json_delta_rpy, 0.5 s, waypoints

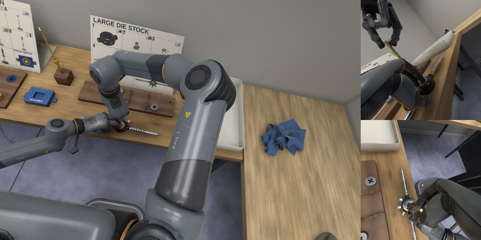R 496 5 178, 36 31 -88, -66 -58 -47, 15, tips 17 31 123, 25 62 125, 6 63 124, -13 40 67. L 475 36 29, 33 -39 -86, -51 69 -51, 30, tips 17 -24 123, 26 -70 125, 6 -70 124, -13 -40 67. Base. Camera 112 -178 882, 48 -8 -87, 15 -97 18

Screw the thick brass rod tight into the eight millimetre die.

{"right": {"position": {"x": 3.8, "y": 1.4, "z": -1.1}, "rotation": {"roll": -0.1, "pitch": 0.2, "yaw": 64.5}, "thumb": {"thumb_x": -0.1, "thumb_y": -0.7, "thumb_z": 0.0}, "index": {"index_x": -0.1, "index_y": 0.3, "index_z": -0.5}, "middle": {"middle_x": 0.0, "middle_y": 0.3, "middle_z": 0.0}, "ring": {"ring_x": 0.0, "ring_y": 0.0, "ring_z": 0.1}}, "left": {"position": {"x": -1.4, "y": 1.4, "z": -12.5}, "rotation": {"roll": 1.0, "pitch": 1.3, "yaw": 0.0}, "grip": 0.16, "thumb": {"thumb_x": -0.7, "thumb_y": 0.5, "thumb_z": 0.0}, "index": {"index_x": -0.1, "index_y": 0.8, "index_z": 0.8}, "middle": {"middle_x": 0.0, "middle_y": 7.5, "middle_z": 0.0}, "ring": {"ring_x": -0.2, "ring_y": 0.1, "ring_z": -0.6}}, "base": {"forward": 0.1, "left": 0.0, "turn_left": 0.0}}
